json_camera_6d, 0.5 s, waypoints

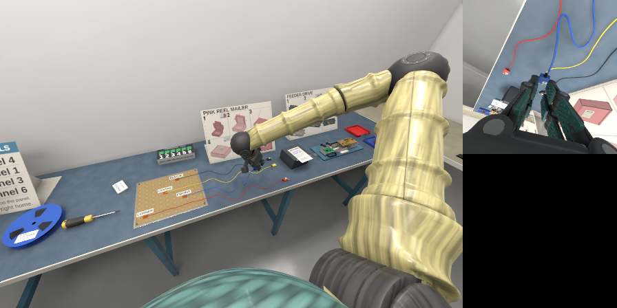R 127 48 805, 38 37 85, -72 -45 53, 17. Base. Head -25 41. Camera 681, 0 -75 -66
{"arm": {"position": [0.127, 0.048, 0.805], "rotation": [-0.579, 0.809, -0.097, -0.720, -0.453, 0.526], "gripper": 0.017}, "base": [0.000, 0.000, 0.000], "head": [-0.444, 0.716]}

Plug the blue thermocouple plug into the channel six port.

{"arm": {"position": [0.007, 0.026, 0.799], "rotation": [-0.397, 0.841, -0.367, -0.902, -0.283, 0.326], "gripper": 0.015}, "base": [0.000, 0.000, 0.001], "head": [-0.444, 0.716]}
